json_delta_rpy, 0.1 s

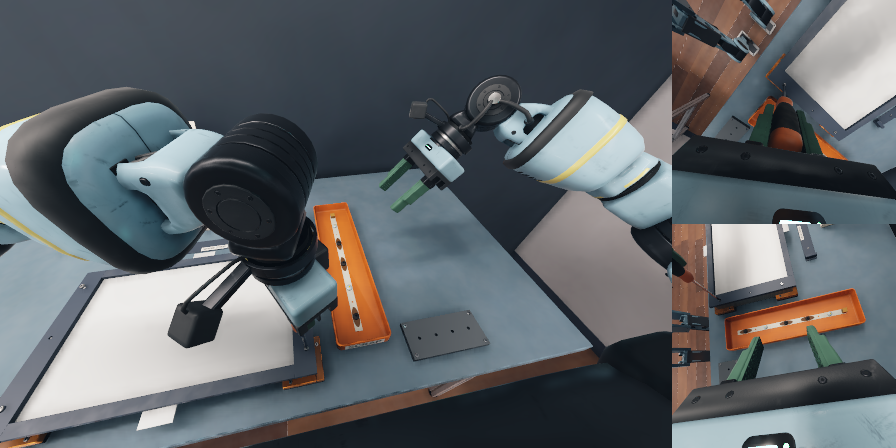R 521 -190 215, 1 65 -76, 100 0 1, 62. L 321 12 196, 0 0 -100, 87 50 0, 29. Base. Head -10 45. Camera 182 -15 492, 70 -13 -70, -18 -98 0

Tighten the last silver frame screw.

{"left": {"grip": 0.00}}
